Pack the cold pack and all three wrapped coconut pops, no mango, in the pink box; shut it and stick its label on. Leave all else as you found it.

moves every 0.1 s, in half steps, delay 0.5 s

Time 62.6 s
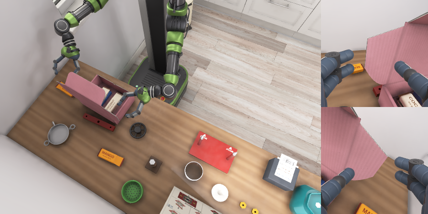C567 R358734397472532409413451509059t500461645i512537646m488538647e416700514 L440739348421513441440495580059t500538645i512462647m488462646e505700447

R485500471 L481498473
R479502458501498498500t500505500m500495500 L472498459500502500500t500495500i500505500m500505500
R477502451501496498500t500505500i500495500m500495500 L467498456502506501500t500495500i500505500m500505500
R483506453504490495500t500505500i500495500m500495500 L463498463502512501500t500496500i500505500m500505500
R491506458507484492500t500505500i500494500m500494500 L463498476502518501500t500495500i500505500m500505500
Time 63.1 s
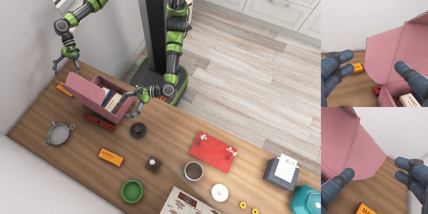C567 R358734397472532409413451509059t500461645i512537646m488538647e415700514 L440739348421513441440495580059t500538645i512462647m488462646e505700447

R503512466509482489500t500505500i500494500m500494500 L464498490502522501500t500496500i500505500m500505500
R512514474509482489500t500505500i500494500m500494500 L466498502502522504500t500496500i500505500m500505500
R516514485505486488500t500505500i500494500m500494500 L474498509500516503500t500496500i500505500m500505500
R515510495497492485500t500505500i500494500m500494500 L484498512t500496500i500505500m500505500
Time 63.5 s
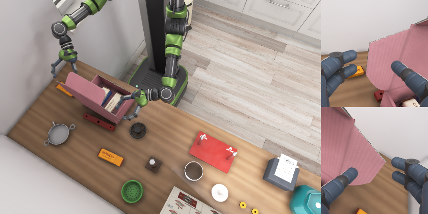C567 R355735392473533409413452508048t500467645i512532647m488533647e411700509 L436739343420513441440495580048t500533645i512467647m488468647e504700441

R510504504489500480500t500505500i500494500m500494500 L495498512500502500500t500496500i500505500m500505500
R506504511481506476500t500505500i500494500m500494500 L504498511500494500500t500496500i500505500m500505500
R505502512477510475500t500505500i500494500m500494500 L507498514500488497500t500496500i500505500m500505500
R504502514475516473500t500499500i500494500m500500499 L508500515500482497500t500496500i500505500m500501500
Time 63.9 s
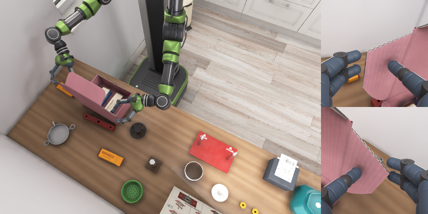C567 R355737385482537409410455499035t500473645i512525647m488526647e405700502 L430739340414512450449493586037t500528645i512473647m488474647e502698431

R507502514475518473500t500501499i500499499m500498499 L507500517497480497500t500496501i500506500
R510504516475522473500t500508497i500495498m500493498 L508500518498478499500t500496501i500506500m500499500
R513506519475522473500t500515494i500491496m500488496 L509500521498478499500t500501500i500506500
R514506520478524473500t500518493i500488495m500487495 L507500522498476499500t500496499i500503499m500504499
